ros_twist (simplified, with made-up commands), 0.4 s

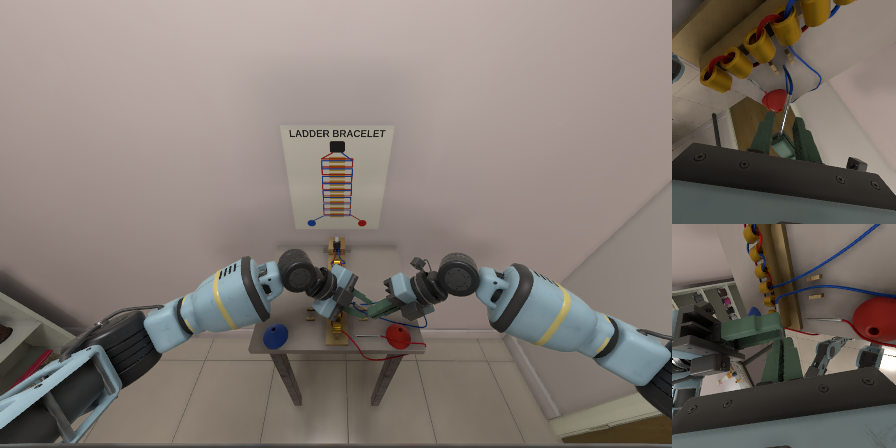R 409 -91 119, 0 70 -72, 0 -72 -70, 3. L 430 -66 105, 0 -71 -71, 71 -50 50, 26. Base. Head 0 40. Camera 137 0 621, 77 0 -64, 0 -100 0

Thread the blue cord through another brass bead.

right_twist: {linear: {x: 0.000, y: 0.000, z: 0.000}, angular: {x: 0.00, y: 0.00, z: 0.00}}
right_gripper: {position: 0.000}
left_twist: {linear: {x: 0.000, y: -0.003, z: 0.000}, angular: {x: 0.00, y: 0.00, z: 0.00}}
left_gripper: {position: 0.000}
cmd_vel: {linear: {x: 0.000, y: 0.000}, angular: {z: 0.000}}
head: {pan: 0.00, tilt: 0.00}
